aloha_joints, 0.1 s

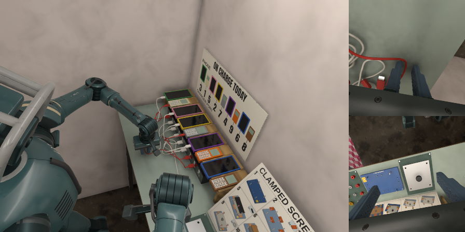R joints 125 53 -99 117 -63 97 -116, 362 -206 268, 0 0 -100, 0 100 0, 110. L joints 75 51 -88 109 71 -94 149, 424 260 16, 0 21 -98, -100 -1 0, 20. Torso joints 378. Base. Camera 257 -405 866, 30 68 -67, 94 -33 9
[1.303, 0.896, -1.544, 1.902, 1.245, -1.637, 2.601, 0.18, 2.187, 0.928, -1.733, 2.045, -1.092, 1.701, -2.023, 1.00, 0.378, 0.000, 0.000, 0.000]

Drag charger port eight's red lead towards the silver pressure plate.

[1.303, 0.895, -1.544, 1.902, 1.245, -1.638, 2.600, 0.00, 2.187, 0.927, -1.733, 2.045, -1.092, 1.701, -2.023, 1.00, 0.378, 0.000, 0.000, 0.000]
